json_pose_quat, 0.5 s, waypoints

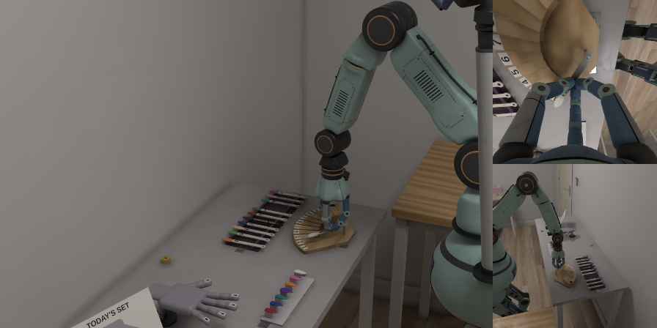R 367 -50 838, -2 1 -100, -85 53 2, 1, tips 0 -9 147, 6 5 146, -6 5 146. Base. Camera -230 1511 1753, 44 -80 -40, -88 -47 -3
{"arm": {"position": [0.367, -0.050, 0.838], "rotation": [0.004, 0.483, -0.875, -0.009], "gripper": 0.001, "thumb": [0.000, -0.009, 0.147], "index": [0.006, 0.005, 0.146], "middle": [-0.006, 0.005, 0.146]}, "base": [0.000, 0.000, 0.000]}

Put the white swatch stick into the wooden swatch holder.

{"arm": {"position": [0.367, -0.050, 0.822], "rotation": [0.007, 0.483, -0.875, -0.013], "gripper": 0.000, "thumb": [0.000, -0.002, 0.142], "index": [-0.002, -0.001, 0.141], "middle": [0.001, -0.001, 0.141]}}
